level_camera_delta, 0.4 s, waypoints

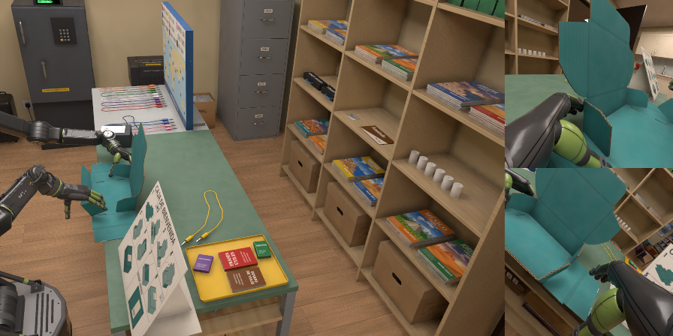R -527 946 1188, 13 99 7, 85 -14 50, 96, tips 15 -12 123, 21 106 124, 4 106 125, -13 107 122, -28 104 102. L -494 1021 1558, 9 56 -82, -95 30 10, 96, tips 19 13 123, 21 -105 125, 4 -106 125, -12 -107 121, -28 -103 103. Base. Camera 1899, 4 52 85, 100 -7 0

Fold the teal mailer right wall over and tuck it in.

R474560452514507474500t500500500i500500500m500500500r500500500l501499500 L497511498501500497500t472502494i501498499m500501500r500499500l500499499 B500500500
